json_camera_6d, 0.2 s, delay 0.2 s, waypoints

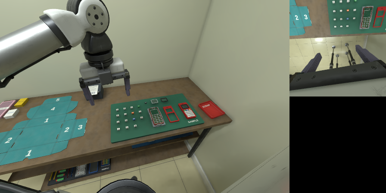R -117 -1 375, 0 76 66, 92 -26 30, 110. Base. Camera 568, 0 -75 -66
{"arm": {"position": [-0.117, -0.001, 0.375], "rotation": [-0.397, -0.602, 0.693, 0.918, -0.260, 0.300], "gripper": 0.110}, "base": [0.000, 0.000, 0.000]}

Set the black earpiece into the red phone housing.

{"arm": {"position": [-0.117, 0.000, 0.374], "rotation": [-0.397, -0.602, 0.693, 0.918, -0.260, 0.299], "gripper": 0.110}, "base": [0.008, -0.042, -0.001]}
